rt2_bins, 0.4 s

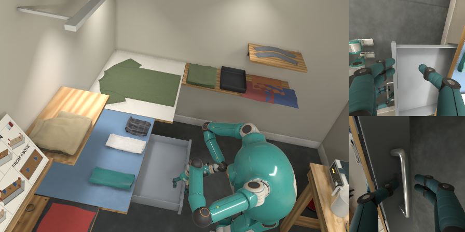R 385 -124 723, 81 1 -58, -58 0 -81, 32, tips 0 -25 145, 12 24 147, -12 23 147. L 446 143 903, 21 0 -98, 98 -1 21, 50, tips 0 34 145, 12 -33 147, -12 -33 147. Base. Camera 514 1233 2351, 3 -77 -64, -98 -15 13

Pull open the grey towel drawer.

0 128 128 128 128 128 128 172 128 125 128 128 128 128 128 127 128 128 128 128 128 128 128 154 128 128 128 128 128 128 128 128 128 128 128 128
